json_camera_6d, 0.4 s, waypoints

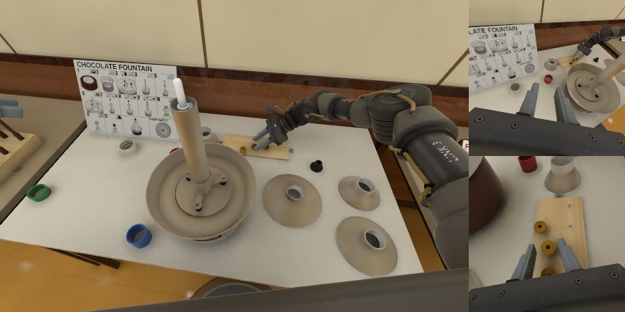R 93 -53 805, -72 49 50, -9 -78 62, 39. L -449 -97 398, 56 -11 82, 73 53 -43, 28. Base. Camera 640, 0 -62 -78
{"right": {"position": [0.093, -0.053, 0.805], "rotation": [-0.691, -0.399, -0.602, -0.093, -0.778, 0.622], "gripper": 0.039}, "left": {"position": [-0.449, -0.097, 0.398], "rotation": [0.388, -0.840, -0.380, 0.732, 0.531, -0.427], "gripper": 0.028}, "base": [0.000, 0.000, 0.000]}

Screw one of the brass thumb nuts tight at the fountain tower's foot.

{"right": {"position": [0.085, -0.043, 0.817], "rotation": [-0.692, -0.399, -0.602, -0.092, -0.779, 0.621], "gripper": 0.039}, "left": {"position": [-0.448, -0.097, 0.398], "rotation": [0.388, -0.840, -0.380, 0.732, 0.531, -0.427], "gripper": 0.028}, "base": [0.000, 0.000, 0.000]}
